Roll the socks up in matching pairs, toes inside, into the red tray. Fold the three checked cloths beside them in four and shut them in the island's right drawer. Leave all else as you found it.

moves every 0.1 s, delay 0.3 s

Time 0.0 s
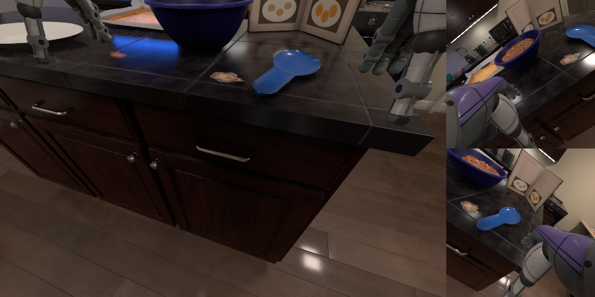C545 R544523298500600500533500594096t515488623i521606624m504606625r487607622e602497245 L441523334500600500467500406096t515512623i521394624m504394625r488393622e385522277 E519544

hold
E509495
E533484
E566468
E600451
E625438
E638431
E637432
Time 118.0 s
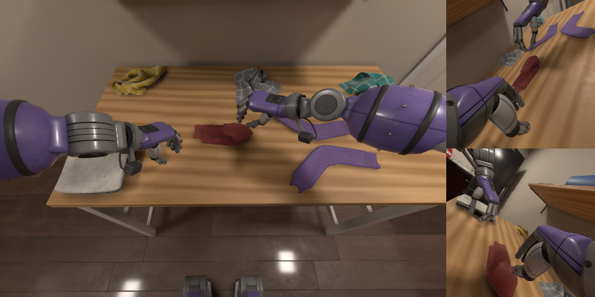C557 R517605341464591519420460544016t515532624i521563626m504562625r487563622e606549276 L463612316501600501443501418032t515477624i521430625m504430625r487430621e385535266 E500557

R498504502497501495500t500482500i500517500m500517500r500518500e493490510
R498505503497501495500i500512500m500512500e493490510
R498505503498501496500r500508499
R498505502497501496500
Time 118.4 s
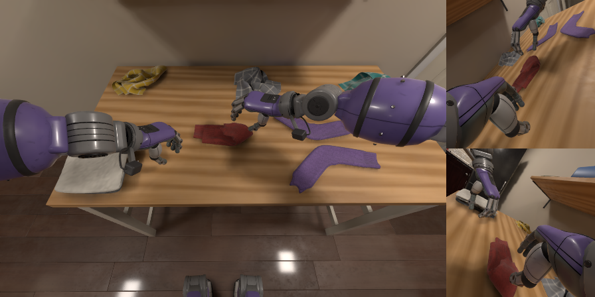C557 R516607342471594516418467547056t515512624i521582626m504583625r488581622e604545280 L463612316501600501443501418032t515477624i521430625m504430625r487430621e385535266 E500557

R498504502498502496500
R498504502498502495500
R498504503497501495500
R497504503497501495500
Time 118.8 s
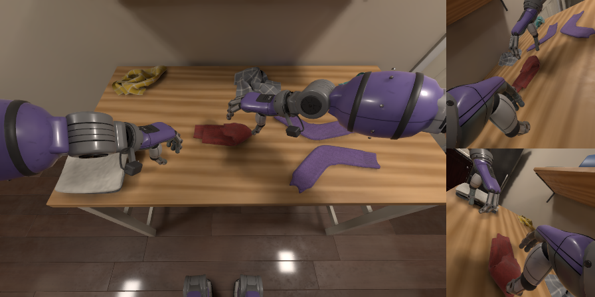C557 R515609343477596513417473549074t515502624i521591626m504591625r487592621e601543284 L463612316501600500443501418032t515477624i521430625m504430625r487430621e385535267 E500557

R497505503498502496500
R499507501499501497500
R500509500499500498500
R500511500499500498500
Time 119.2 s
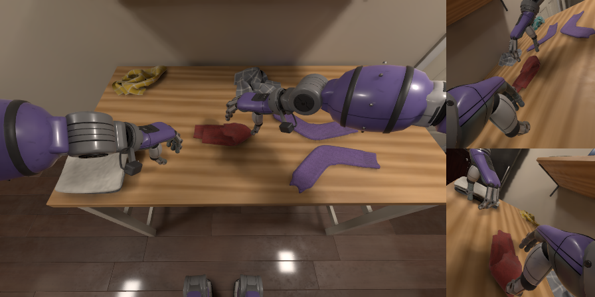C557 R514611344484598510417481552074t515502624i521591626m504591625r487592621e598542286 L463612316501600501443501418032t515477624i521430625m504430625r487430621e385535267 E500557

R499511500499500498500
R500511500499500499500
R500511500499500499500
R500510500
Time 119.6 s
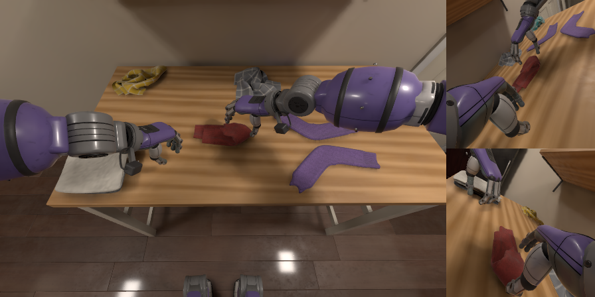C557 R514615344487599509416485553074t515502624i521591626m504591625r487592621e596544287 L463612316501600501443501418032t515477624i521430625m504430625r487430621e385535267 E500557

R500509500
R500509500
R500509500
R500506500
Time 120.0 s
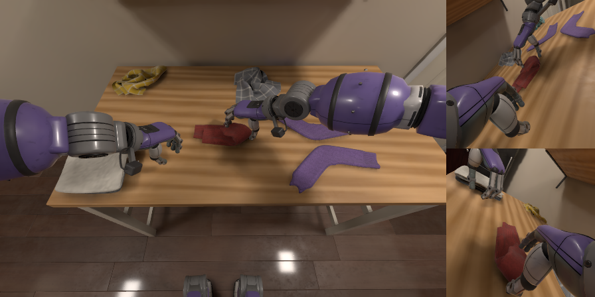C557 R514619344488599507416486553074t515502624i521591626m504591625r487592621e595546288 L463612316501600501443501418032t515477624i521430625m504430625r487430621e385535267 E500557

hold
hold
hold
hold
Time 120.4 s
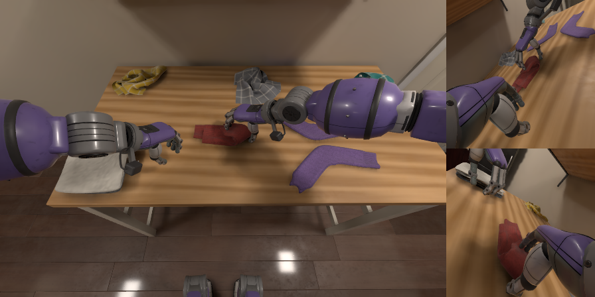C557 R514622344488599507416486553074t515502624i521591626m504591625r487592621e594547288 L463612316501600501443501418032t515477624i521430625m504430625r487430621e385535267 E500557

hold
R500499501
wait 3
Rt500506500i500496500m500494500r500494500
R500501500t500512500i500490500m500489500r500488500
Rt500512500i500489500m500488500r500487500
Rt500511500i500490500m500488500r500488500
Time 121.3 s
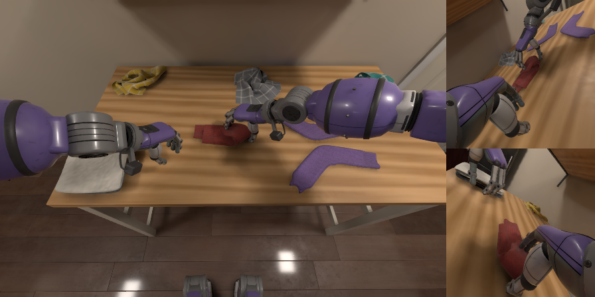C557 R514622344488599507416486553074t515502624i521591626m504591625r487592621e594547288 L463612316501600501443501418032t515477624i521430625m504430625r487430621e385535267 E500557

Rt500510500i500489500m500488500r500488500
Rt500509500i500488500m500488500r500488500
Rt500509500i500487500m500488500r500488500
Rt500510500m500495500r500495500
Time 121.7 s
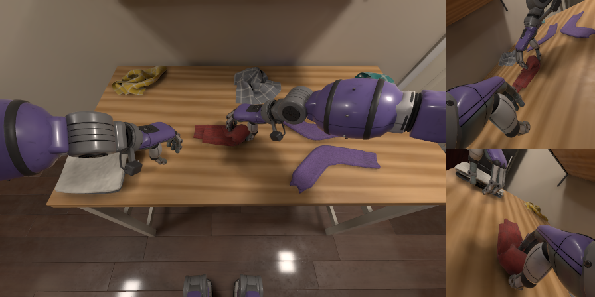C557 R514622344488599507416486553045t515517624i521578626m504576625r487576621e594547288 L463612316501600501443501418032t515477624i521430625m504430625r487430621e385535267 E500557

Rt500510500i500493500m500495500r500495500
Rt500502499i500495499r500493500
Rt500506498i499492498m500494499r500492500
Rt501511497i499490497m500493498r500493500
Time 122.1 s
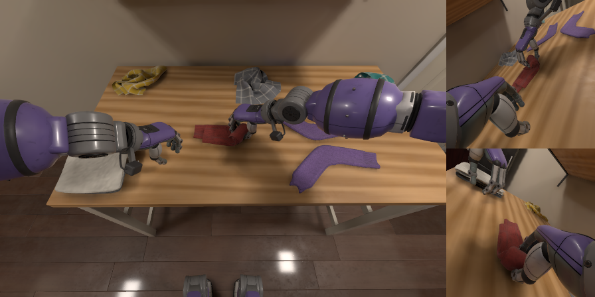C557 R514622344488599507416486553022t515527625i521565626m504564626r487564621e594547288 L463612316501600501443501418032t515477624i521430625m504430625r487430621e385535267 E500557

hold
R500500500500500501500m500497499
R500500500501500501500i500494499
R500501500501500501500t501507498r500499500
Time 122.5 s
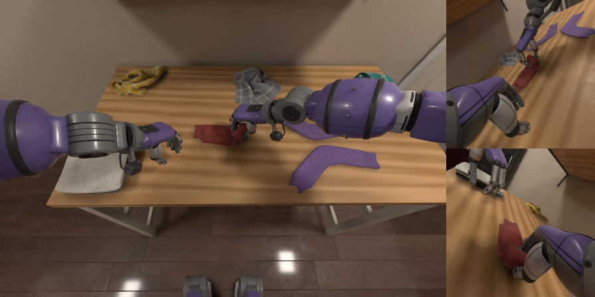C557 R514622344488599508416486553011t515533623i521558625m504558625r487555622e594547288 L463612316501600501443501418032t515477624i521430625m504430625r487430621e385535267 E500557

R500501499501500501500t501506499i500495499r500498500
R500501500501500502500t501504499
R500500500501500502500t501503499i500496499m500498500
R501500500501500502500t500502499i500497499r500499500e501498500
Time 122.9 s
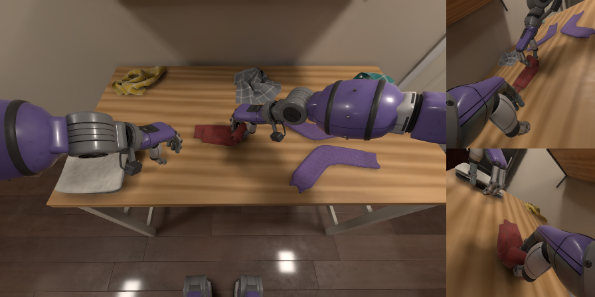C557 R514622344487599509416484553010t515533624i521558625m504558625r487554622e595548287 L463612316501600501443501418032t515477624i521430625m504430625r487430621e385535267 E500557

R500501499501500502500t500502500
R500501500501500502500t500502500i500498500
R501501500501500502500t500502500m500499500
R501500500502500502500r500499500
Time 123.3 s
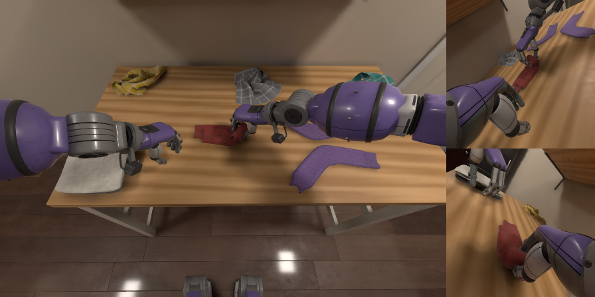C557 R514622344484598510417481552011t515531624i521557625m504557625r487552622e595547287 L463612316501600501443501418032t515477624i521430625m504430625r487430621e385535267 E500557

R501500499502500503500
R500501499502500504500m500498500r500498500
R500501500502500504500
R500501500503500504500
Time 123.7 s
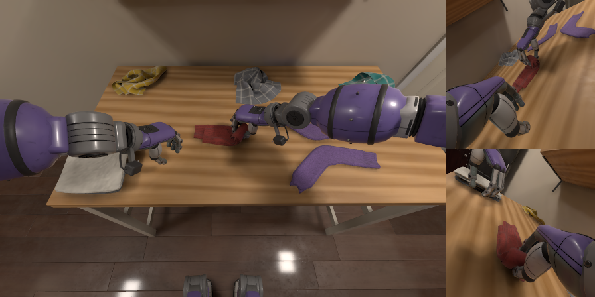C557 R514622344481597512418478552012t515530624i521557626m504557625r487552622e596548286 L463612316501600501443501418032t515477624i521430625m504430625r487430621e385535267 E500557

R501500499503500504500e504509493
R501500499503500505500
R501501500502500504500
hold
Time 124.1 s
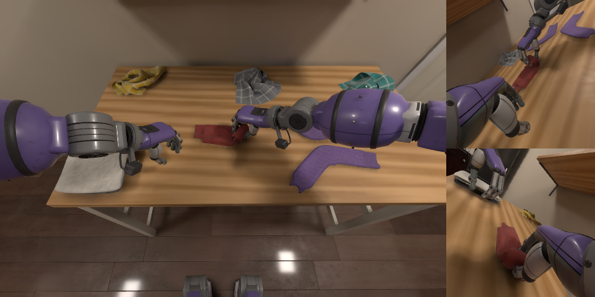C557 R514622344475596516419471551012t515530625i521557626m504556626r487550622e598550284 L463612316501600501443501418032t515477624i521430625m504430625r487430621e385535267 E500557

R500501500501500501500
hold
R499501500500500500500
R499501500
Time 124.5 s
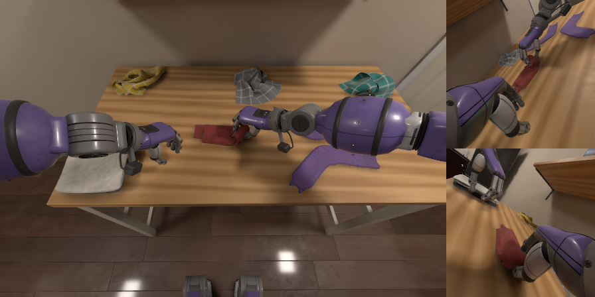C557 R514622344471594518420466550012t515530624i521557626m504556626r487550622e599552282 L463612316501600501443501418032t515477624i521430625m504430625r487430621e385535267 E500557

hold
hold
R499498500499498498500
R498494500497496496500
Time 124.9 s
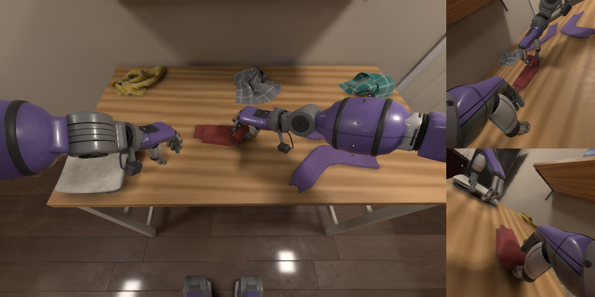C557 R514622344471594518420466550012t515530624i521557626m504556626r487550622e599552282 L463612316501600501443501418032t515477624i521430625m504430625r487430621e385535267 E500557

R498491500497495495500
R498491500497495494500i500497499
R498492499497495494500
R498492499497496494500
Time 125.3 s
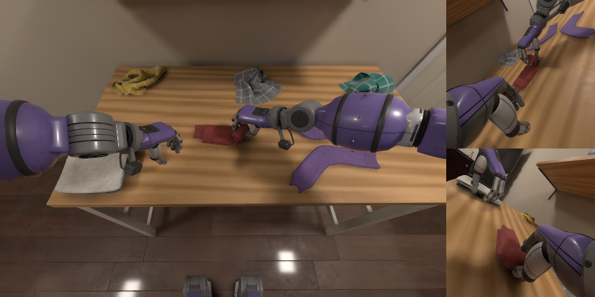C557 R514620344475596514417471547012t515530625i521557626m504556626r487550622e598551283 L463612316501600501443501418032t515477624i521430625m504430625r487430621e385535267 E500557

R498493500496495492500
R497494500495495489500
R497496500495495488500
R497496500496495488500
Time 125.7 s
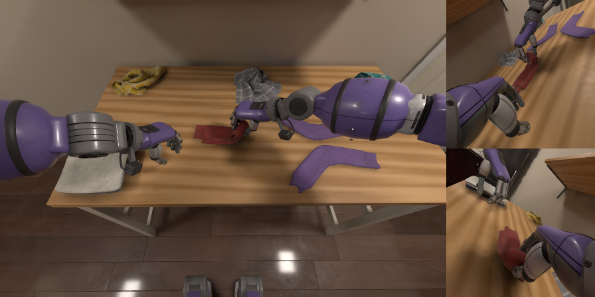C557 R514617343484598508411482543012t515530625i521557626m504556626r487550622e596547287 L463612316501600501443501418032t515477624i521430625m504430625r487430621e385535267 E500557

R497496500495495488500
R496496500495495487500
R496497499495494487500
R496497500496494488500
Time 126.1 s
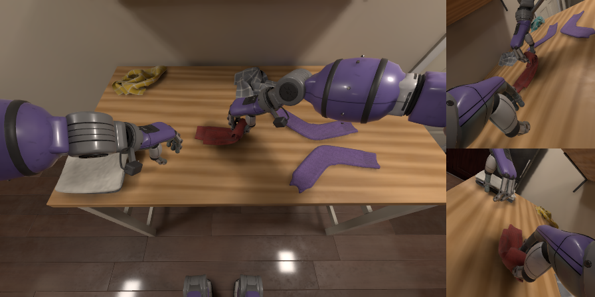C557 R513616343500600501407500537012t515530625i521557626m504556626r487550622e590542292 L463612316500600501443501418032t515477624i521430625m504430625r487430621e385535267 E500557

R496496500496495488500
R496497499495495488500e477488512
R497498500496496487500
R497500500497496487500
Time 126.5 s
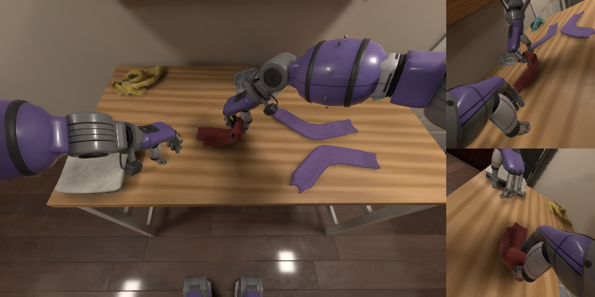C557 R512615343518598495406519529012t515530625i521557626m504556626r487550622e582538298 L463612316500600501443501418032t515477624i521430625m504430625r487430621e385535267 E500557

R496501499498496487500
R496501499498496487500
R496501500497496487500
R496502500497496487500
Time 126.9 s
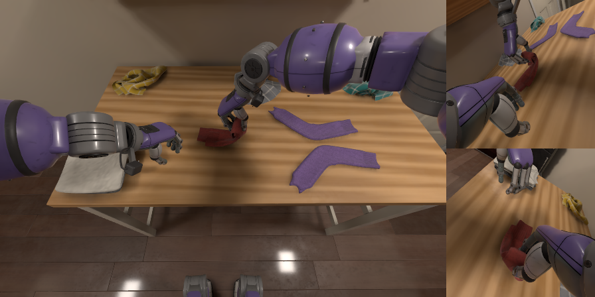C557 R512614342536593492410537522011t515530625i521556626m504556626r487550622e572535302 L463612316501600501443501418032t515477624i521430625m504430625r487430621e385535267 E500557

R496502499498496487500
R497502499498496487500
R497501499497497487500
R497501499498497488500
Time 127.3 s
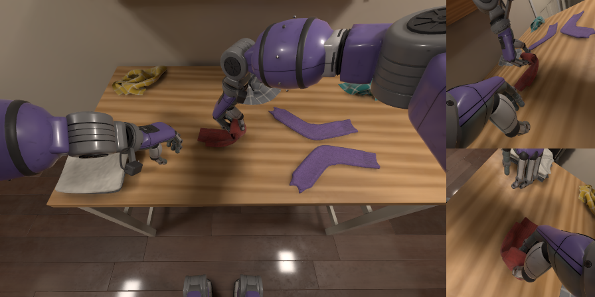C557 R511615342553584491417554515011t515530625i521556626m504556626r487550622e561534305 L463612316500600500443501418032t515477624i521430625m504430625r487430621e385535267 E500557

R498501499499497493500
hold
R500500500
hold
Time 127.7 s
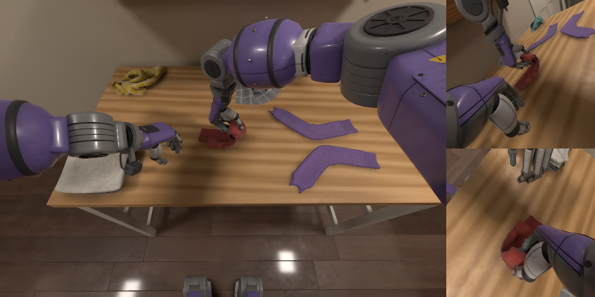C557 R510615342566575492426567510011t515530625i521556626m504556626r487550622e551534305 L463612316501600501443501418032t515477624i521430625m504430625r487430621e385535267 E500557

hold
R498502500500500499500
R497504500500500498500
R497506500
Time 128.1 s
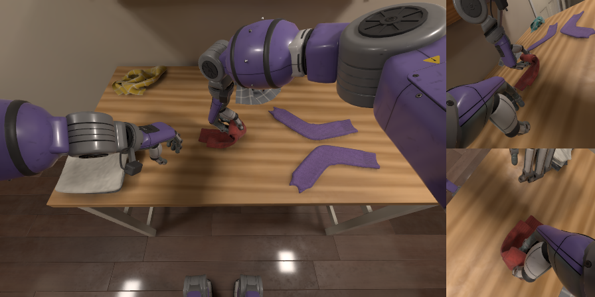C557 R510615342566575492426567509011t515530625i521556626m504556626r487550622e551534305 L463612316501600501443501418032t515477624i521430625m504430625r487430621e385535267 E500557

R497505500500499499500
R497505499500499498500
R497505499500499498500
R497505499
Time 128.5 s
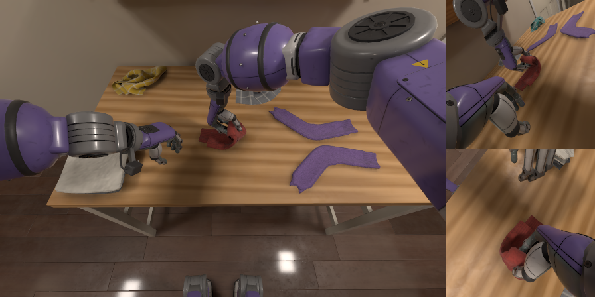C557 R509617342568573492427568509011t515530625i521556626m504556626r487550622e548536305 L463612316501600501443501418032t515477624i521430625m504430625r487430621e385535267 E500557

R497505500500499501500
R498505500
R498504500500500501500
hold
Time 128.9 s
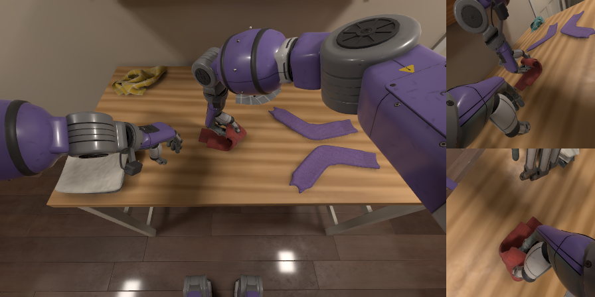C557 R508619342569572493428569508011t515530625i521556626m504556626r487550622e546538305 L463612316501600501443501418032t515477624i521430625m504430625r487430621e385535267 E500557

R499501500
hold
hold
R501498500i500499500e500495501
R501497500500500502500t500499500i500504500m500505500r500506500
